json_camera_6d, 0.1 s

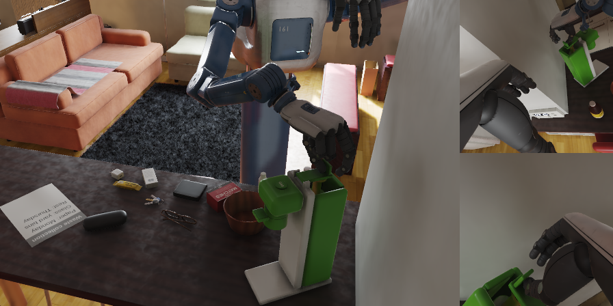R 266 34 1034, 29 91 29, 71 0 -70, 37, tips 19 34 175, 30 95 178, 6 90 178, -14 61 79, -31 59 72. L 376 -386 1300, 0 83 56, -20 -54 82, 136, tips 21 16 175, 30 -149 177, 6 -149 178, -18 -150 173, -40 -147 146. Camera 1033, 0 -83 -55
{"right": {"position": [0.266, 0.034, 1.034], "rotation": [0.640, -0.411, 0.649, 0.712, -0.001, -0.703], "gripper": 0.037, "thumb": [0.019, 0.034, 0.175], "index": [0.030, 0.095, 0.178], "middle": [0.006, 0.090, 0.178], "ring": [-0.014, 0.061, 0.079], "little": [-0.031, 0.059, 0.072]}, "left": {"position": [0.376, -0.386, 1.300], "rotation": [-0.981, 0.108, -0.163, -0.195, -0.545, 0.815], "gripper": 0.136, "thumb": [0.021, 0.016, 0.175], "index": [0.030, -0.149, 0.177], "middle": [0.006, -0.149, 0.178], "ring": [-0.018, -0.150, 0.173], "little": [-0.040, -0.147, 0.146]}}

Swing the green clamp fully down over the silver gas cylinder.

{"right": {"position": [0.265, 0.039, 1.035], "rotation": [0.641, -0.410, 0.649, 0.711, -0.001, -0.703], "gripper": 0.046, "thumb": [0.022, 0.032, 0.177], "index": [0.033, 0.101, 0.178], "middle": [0.009, 0.101, 0.178], "ring": [-0.014, 0.058, 0.089], "little": [-0.030, 0.056, 0.081]}, "left": {"position": [0.375, -0.385, 1.299], "rotation": [-0.981, 0.107, -0.162, -0.194, -0.545, 0.816], "gripper": 0.136, "thumb": [0.021, 0.016, 0.175], "index": [0.030, -0.149, 0.177], "middle": [0.006, -0.149, 0.178], "ring": [-0.018, -0.150, 0.173], "little": [-0.040, -0.147, 0.146]}}
